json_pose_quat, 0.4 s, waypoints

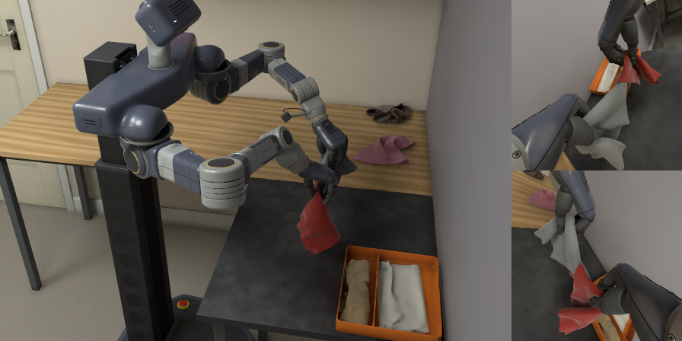R 467 -3 209, 7 -1 -100, 82 57 5, 0, tips 15 40 125, 22 51 126, 5 50 126, -12 47 122, -28 49 110. L 467 166 209, 7 1 -100, -82 57 -5, 0, tips 13 -39 125, 21 -50 126, 5 -49 126, -12 -47 122, -28 -49 109. Base. Camera 689 -1295 1129, -25 81 -54, 96 29 -1
{"right": {"position": [0.467, -0.003, 0.209], "rotation": [0.036, 0.462, 0.886, 0.011], "gripper": 0.000, "thumb": [0.015, 0.040, 0.125], "index": [0.022, 0.051, 0.126], "middle": [0.005, 0.050, 0.126], "ring": [-0.012, 0.047, 0.122], "little": [-0.028, 0.049, 0.110]}, "left": {"position": [0.467, 0.166, 0.209], "rotation": [0.033, -0.463, 0.886, -0.012], "gripper": 0.000, "thumb": [0.013, -0.039, 0.125], "index": [0.021, -0.050, 0.126], "middle": [0.005, -0.049, 0.126], "ring": [-0.012, -0.047, 0.122], "little": [-0.028, -0.049, 0.109]}, "base": [0.000, 0.000, 0.000]}

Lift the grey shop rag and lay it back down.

{"right": {"position": [0.467, -0.008, 0.209], "thumb": [0.018, 0.067, 0.114], "index": [0.019, 0.035, 0.120], "middle": [0.005, 0.042, 0.122]}, "left": {"position": [0.467, 0.175, 0.208], "thumb": [0.018, -0.068, 0.112], "index": [0.019, -0.033, 0.118], "middle": [0.005, -0.042, 0.122], "little": [-0.028, -0.048, 0.109]}}
